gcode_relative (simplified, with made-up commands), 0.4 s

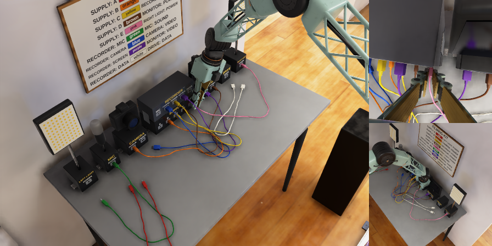R 999 -97 56, 16 24 -96, 0 -97 -24, 11. Base. Camera 211 726 1168, 49 -46 -74, -72 -69 -4

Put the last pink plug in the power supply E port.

G91 G1 X11.0 Y0.2 Z0.1 A0.0 B0.0 C0.0 S0.0
